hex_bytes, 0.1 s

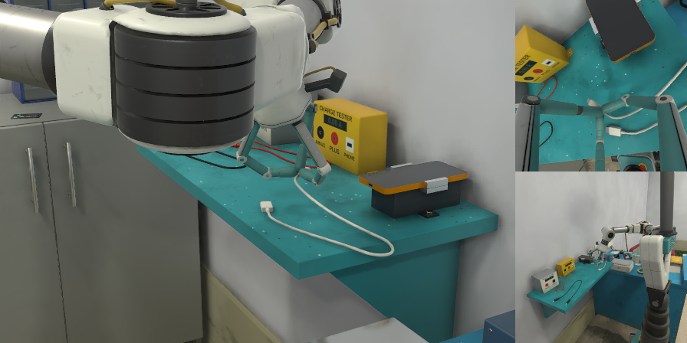R 63 344 992, 23 88 42, -42 48 -77, 0, tips 0 -3 165, 8 2 167, -8 2 167. Camera 375, 0 31 95, 100 1 0

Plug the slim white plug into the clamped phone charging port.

8638237E08098698B6FFF800800800800800800800800800
